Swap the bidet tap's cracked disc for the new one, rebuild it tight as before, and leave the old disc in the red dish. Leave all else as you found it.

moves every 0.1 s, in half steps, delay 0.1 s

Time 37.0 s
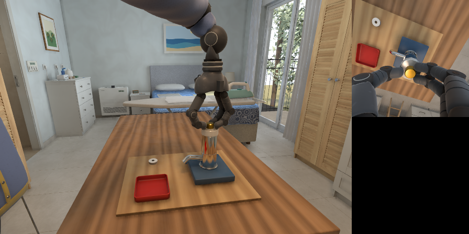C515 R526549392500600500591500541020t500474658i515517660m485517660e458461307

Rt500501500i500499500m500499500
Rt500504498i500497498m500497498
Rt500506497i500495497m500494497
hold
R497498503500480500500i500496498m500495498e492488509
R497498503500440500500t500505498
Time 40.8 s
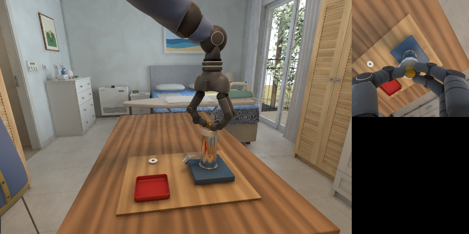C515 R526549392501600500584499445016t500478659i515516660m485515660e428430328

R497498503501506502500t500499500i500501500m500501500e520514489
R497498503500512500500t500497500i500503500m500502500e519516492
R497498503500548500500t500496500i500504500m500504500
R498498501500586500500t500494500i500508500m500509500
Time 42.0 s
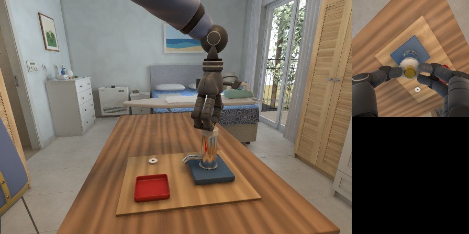C515 R525549392500600501438500422033t500471659i515526660m485527660e445444313

R497498503500586500500e519522498
R497500500498594501500
R497496503498602501500
R500498503500602500500
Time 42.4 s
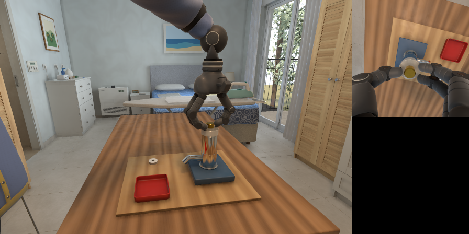C515 R525549392500600501402500480033t500471659i515526660m485527660e449449310

R498500501500602500500e526532494
R496500501498600501500
R497498503498600501500
R498498504500600500500
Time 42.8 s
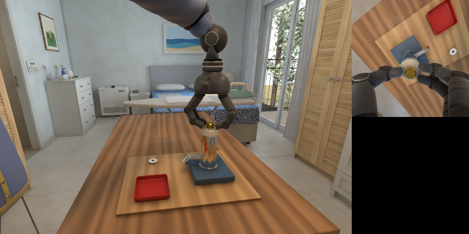C515 R525549392500600501416500554033t500471659i515526660m485527660e454456307

R498498501500598500500e517526499
R496498501500594500500e511516504
R497496503500592500500e507510505
R497496503500592500500e504506507
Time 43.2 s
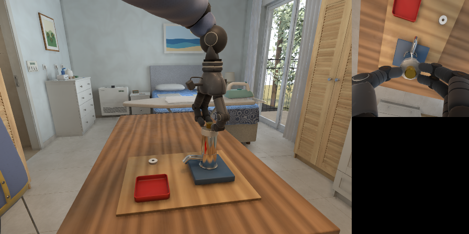C515 R525549392500600500473500596033t500471659i515526660m485527660e458460306

R497498503500592500500e502502509
R498498501500592500500e504504507
R498498501500592500500e504506507
R498498501500592500500e504506507
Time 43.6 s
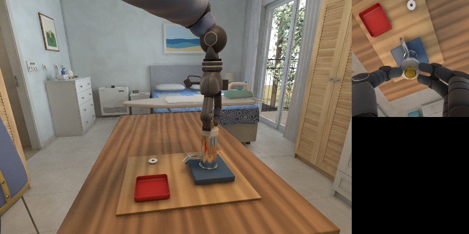C515 R526549392500600500542500591033t500471659i515526660m485527660e458460306

R497496503500594500500e502504506
R497496503500592500500e502504506
R498498501500558500500
R498498501500520500500
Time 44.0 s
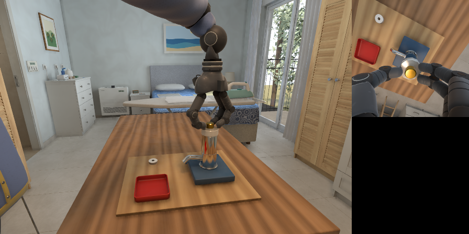C515 R525549392500600500590500544033t500471659i515526660m485527660e458460307

R498498501500504500500
hold
Rt500505500i500497500m500496500
Rt500512500i500489500m500488500
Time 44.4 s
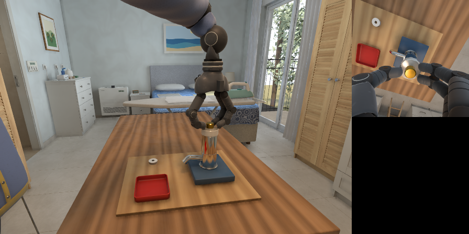C515 R526549392500600500591500541032t500471659i515526660m485527660e458461307

Rt500503499i500498499m500498499
Rt500499500i500498500m500498500
Rt500497499i500498500m500499500
Rt500502498i500496499m500495499
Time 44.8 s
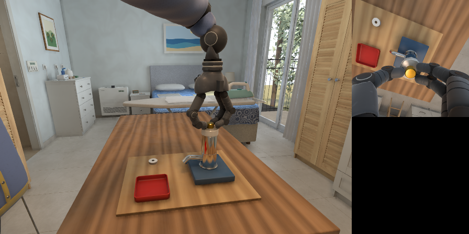C515 R526549392500600500591500541023t500476659i515522660m485522660e458461306

Rt500505497i500494498m500493498
Rt500508496i500494497m500493497
Rt500506497
Rt500507498i500496499m500495498
